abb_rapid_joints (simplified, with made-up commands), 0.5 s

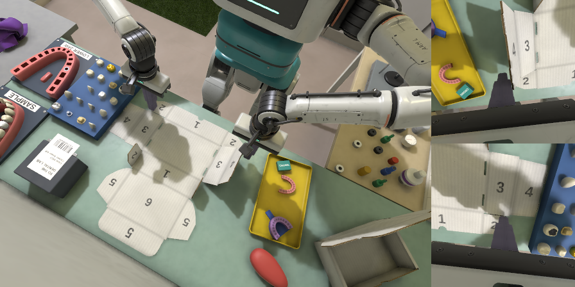R joints 99 47 -112 117 -93 75 -113, 396 -200 850, 1 -2 -100, 4 -100 3, 0. L joints 111 35 -122 116 97 -66 76, 392 154 867, 0 2 -100, 3 -100 -2, 0. Torso joints 342. Camera 705 143 1541, -39 -13 -91, -49 87 9
T_ROB_R: MoveAbsJ [99.0,47.0,-112.1,117.3,-92.8,74.5,-112.8], v10, fine, tool0;
T_ROB_R: g_MoveTo 0.0;
T_ROB_L: MoveAbsJ [110.6,35.5,-122.2,116.0,97.1,-66.2,76.2], v10, fine, tool0;
T_ROB_L: g_MoveTo 0.0;
Set_torso [342.4];

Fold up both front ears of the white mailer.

T_ROB_R: MoveAbsJ [100.9,51.1,-115.2,121.3,-94.6,75.7,-112.7], v80, fine, tool0;
T_ROB_L: MoveAbsJ [109.9,31.4,-124.9,119.8,93.4,-64.8,84.5], v80, fine, tool0;
Set_torso [341.5];
